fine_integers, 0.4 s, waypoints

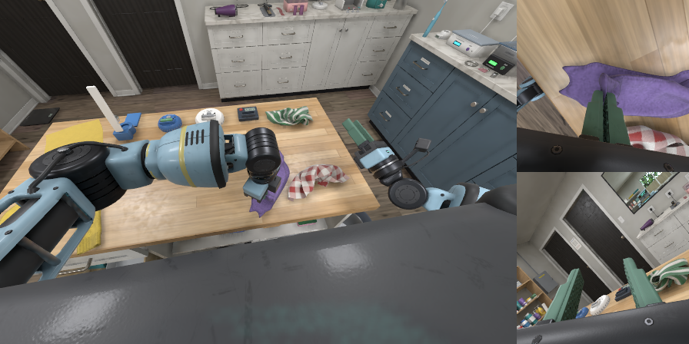R 477 -327 1053, 93 29 23, 37 -79 -49, 50. L 394 -70 900, 7 -5 -100, 77 -63 9, 3. Base. Head -10 55. Camera 141 -12 1380, 57 -10 -82, -17 -99 0
47663,-32742,105269,-16228,1850,-18950,4984,39367,-7040,89998,27664,13179,656,289,0,0,0,-1722,9582

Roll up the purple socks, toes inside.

47671,-32750,105259,-16229,1851,-18950,4984,39315,-6995,89712,27714,13214,606,119,4,0,0,-1714,9581
